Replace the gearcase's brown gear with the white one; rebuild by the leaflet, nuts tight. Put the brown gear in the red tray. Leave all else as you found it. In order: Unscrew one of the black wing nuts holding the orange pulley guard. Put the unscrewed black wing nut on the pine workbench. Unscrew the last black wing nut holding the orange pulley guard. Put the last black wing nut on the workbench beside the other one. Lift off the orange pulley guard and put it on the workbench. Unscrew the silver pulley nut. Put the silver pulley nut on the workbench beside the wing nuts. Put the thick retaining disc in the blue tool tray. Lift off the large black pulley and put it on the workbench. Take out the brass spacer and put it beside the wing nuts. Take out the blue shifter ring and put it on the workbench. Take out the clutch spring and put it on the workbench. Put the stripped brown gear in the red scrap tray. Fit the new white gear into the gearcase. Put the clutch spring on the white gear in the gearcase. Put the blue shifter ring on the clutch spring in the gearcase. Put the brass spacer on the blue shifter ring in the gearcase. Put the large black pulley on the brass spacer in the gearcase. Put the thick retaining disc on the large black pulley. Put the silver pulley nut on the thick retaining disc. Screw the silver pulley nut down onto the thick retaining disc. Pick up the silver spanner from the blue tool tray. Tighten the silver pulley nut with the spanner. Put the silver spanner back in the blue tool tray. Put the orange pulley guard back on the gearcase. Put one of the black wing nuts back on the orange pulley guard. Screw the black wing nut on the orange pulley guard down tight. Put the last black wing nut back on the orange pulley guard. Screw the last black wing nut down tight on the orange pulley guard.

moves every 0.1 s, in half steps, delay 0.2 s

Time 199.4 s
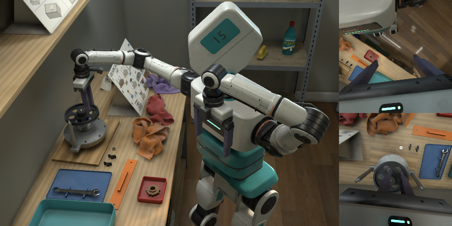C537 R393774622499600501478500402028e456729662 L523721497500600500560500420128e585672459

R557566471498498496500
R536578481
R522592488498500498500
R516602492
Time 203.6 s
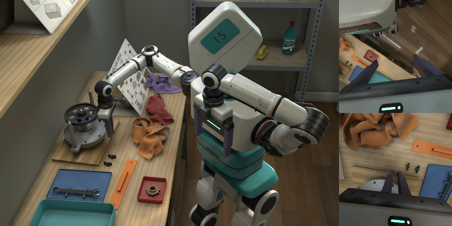C537 R411801614500600500489500401016e464730668 L523721497500600500560500420128e585672459

R474428513500432500500
R468452515502410500500
R462472517502398500500
R460482519500394500500
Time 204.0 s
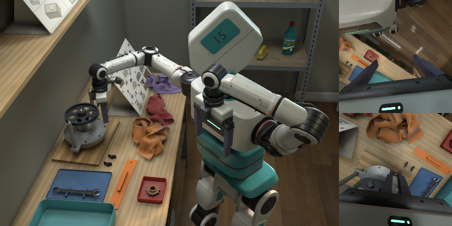C537 R407783616500600499532499405016e461730666 L523722497500600500560500420128e585672459

R462488521500392500500
R462488521500392502500
R462486519500394502500e486496484
R462486519500394502500e484492484
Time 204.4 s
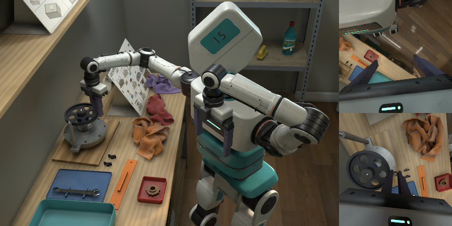C537 R399779620501600500591499458016e457730663 L523721497500600500560500420128e585672459

R462486519502392502500e484492484 Le500498498
R462488519500392502500
R460486519500392502500
R462486521500392502500
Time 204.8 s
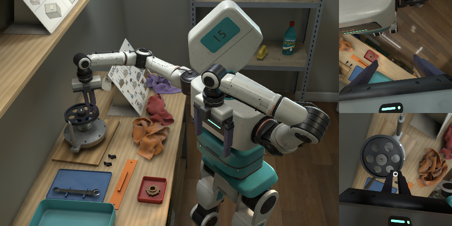C537 R390776625501600500593499537016e453729658 L523722497500600500560500420128e585672458

R464486519500394502500
R464486517500402502500
R472490515500422502500e488488482 Le500502500
R482494510500446502500
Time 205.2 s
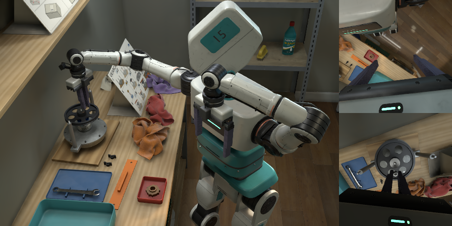C537 R382773629501600500538500593016e448728653 L523721497500600500560500420128e585672458

R490496504500472502500
hold
hold
hold
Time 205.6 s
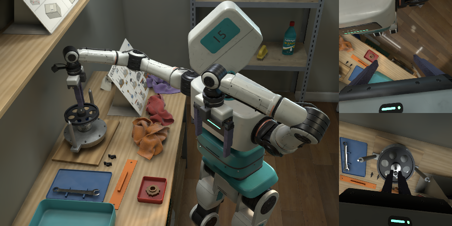C537 R379771631500600499504501600016e447727652 L523721497500600500560500420128e585672458

hold
R494510500
R488520500502500500500
R490520500
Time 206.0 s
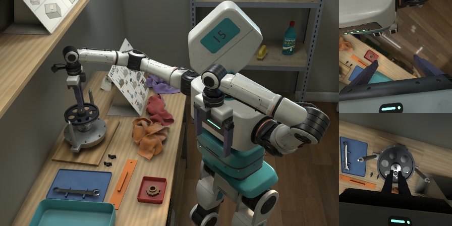C537 R378772631500600500505500600016e447727651 L523721497500600500560500420128e585672458

R494516500
R498514500
R500514500
R500514500
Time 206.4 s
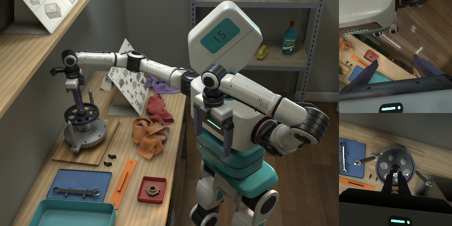C537 R377776631500600501504500600016e446728651 L523722497500600500560500420128e585672458

R500512500
hold
hold
R500502500500548500500
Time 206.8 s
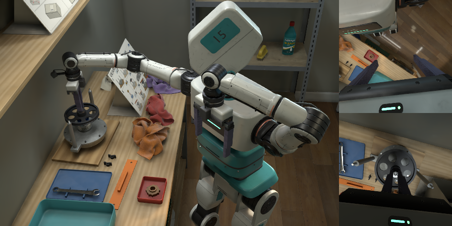C537 R377778631500600500504500600016e447728651 L523721496500600500560500420128e585672458

R500504500500598500500
R500504500500614500500
R500504500500614500500
R500502500500616500500
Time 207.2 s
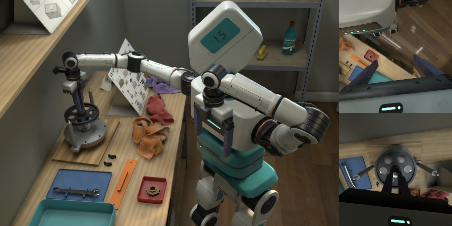C537 R377778631500600500559500581016e447729651 L523721496500600500560500420128e585672458

R500502500500616500500e502496502 Le500502500
R500502500500614500500
R500502500500614500500
R500502500500616500500
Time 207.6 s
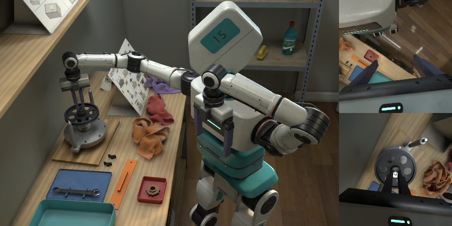C537 R377778631500600500600500507016e447729651 L523722496500600500560500420128e585672458

R500502500500616500500
R500502500500616500500
R500502500500614500500
R500502500500614500500e502498502
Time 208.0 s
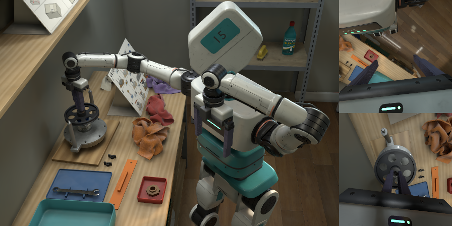C537 R377778631500600500569500427016e447729651 L523721496500600500560500420128e585672458

R500502500500616500500
R500502500500616500500
R500502500500614500500
R500502500500614500500
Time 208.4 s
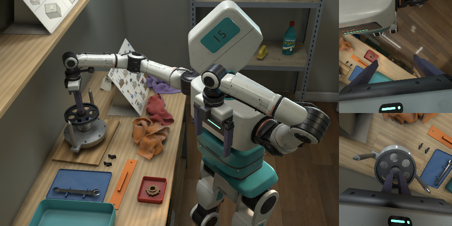C537 R377778631500600500488500401016e447729651 L523722496500600500560500420128e585672458

R500500500500616500500
R500500500500616500500e502494502 Le500502500
R500500500500616500500
R500500502500616500500
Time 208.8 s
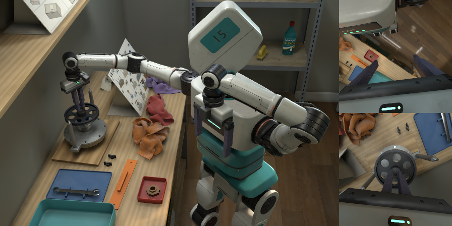C537 R377778630500600500416500446016e447729651 L523722497500600500560500420128e585672458

R500500502500606500511
R500500500500566500500
R500500500500524500500
hold
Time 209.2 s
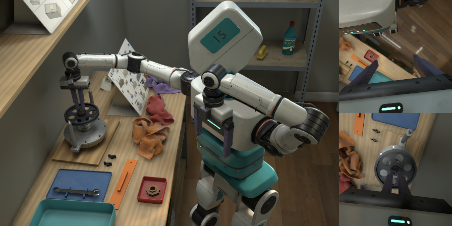C537 R377778631500600500401500515023e447730651 L523721496500600500560500420128e585672458

R500500500500492500500
R500500500500452500500
R500500500500410500500
R500500500500394500500
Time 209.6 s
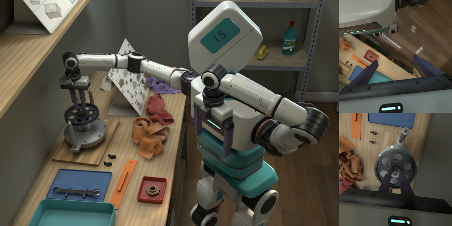C537 R377778631500600500400500502027e447730651 L523721496500600500560500420128e585672458

R500500500500392500500
R500500500500390500500
R500500500500390500500e500492500 Le500502500
R500500500500390500500
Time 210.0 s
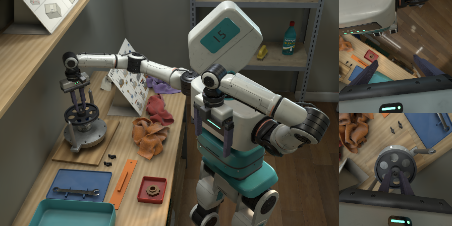C537 R377778631500600500431500428027e447730651 L523722497500600500560500420128e585672458

R500498500500390500500
R500500500500390500500
R500500500500390500500
R500500500500390500500
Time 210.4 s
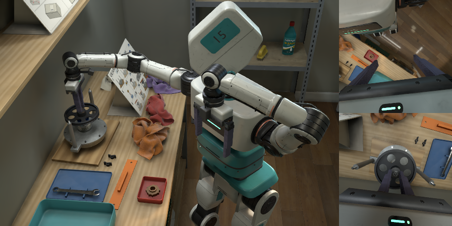C537 R377778630500600499508499400027e447729651 L523721497500600500560500420128e585672458

R500500500500390500500
R500500500502392500500
R500500500502392502500
R500500500500390500500e502494504 Le500500502
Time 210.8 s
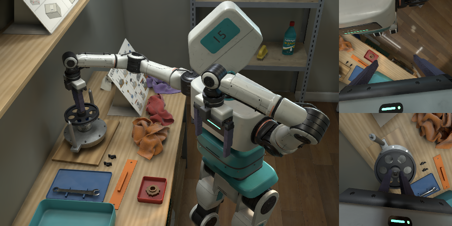C537 R377778631501600500579500439027e447729651 L523721497500600500560500420128e585672458

R500500502500390500500
R498500500500390500500
R500500500500390500500
R500500500500390500500
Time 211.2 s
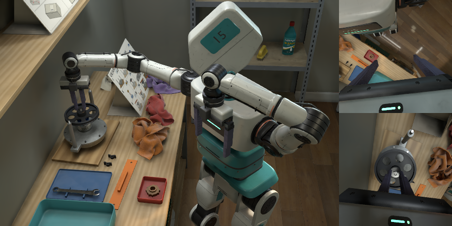C537 R377778631500600500598500518027e447729651 L523721497500600500560500420128e585672459

R500500500500398500485
R500500500500438500500
R500500500500478500500
hold
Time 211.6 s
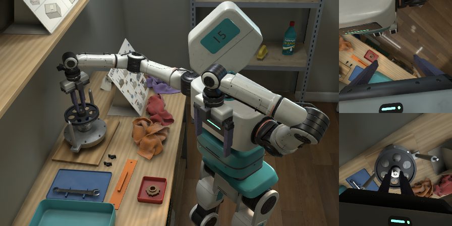C537 R377778631500600500565500576025e447729651 L523721497500600500560500420128e585672459

hold
hold
R500500500500502500495
hold
hold
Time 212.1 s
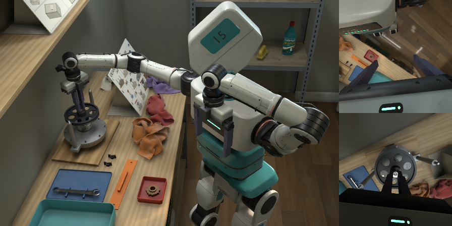C537 R377778631500600500563500577016e447729651 L523722496500600500560500420128e585672459

R500500500500546500500
R500500500500592500500e504494500
R500500500500608500500
R500500500500610500500
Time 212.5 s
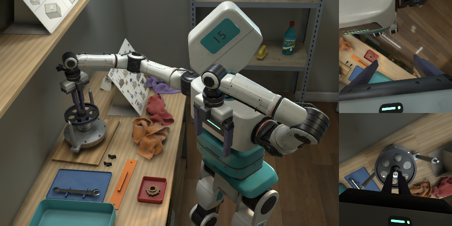C537 R377778631500600500580500559016e447729651 L523722497500600500560500420128e585672459

R500500500500610500500
R500500500500610500500
R500500500500610500500
R500500500500610500500
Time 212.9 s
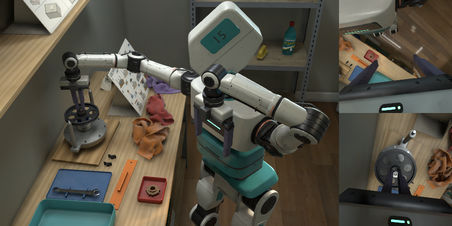C537 R377778631500600500598500480016e447729651 L523721497500600500560500420128e585672459

R500500500500608500500
R500500500500608500500e502498500
R500500500500610500500
R500500500500610500500
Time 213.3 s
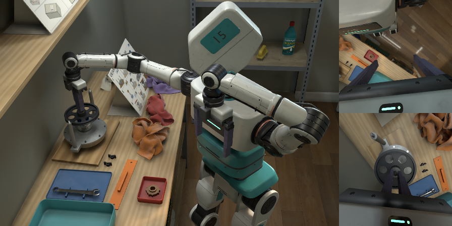C537 R377778631500600500551500414016e447729651 L523721496500600500560500420128e585672459

R500500500500610500500
R500500500500610500500
R500500500500610500500e502496500
R500500500500610500500
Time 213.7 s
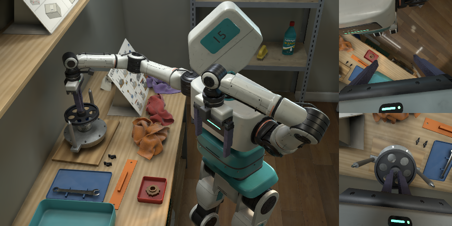C537 R377779631500600500470500405016e447730651 L523722496500600500560500420128e585672459

R500500500498610500500
R500500500500610500500
R500500500500610500500
R500500500500602500511
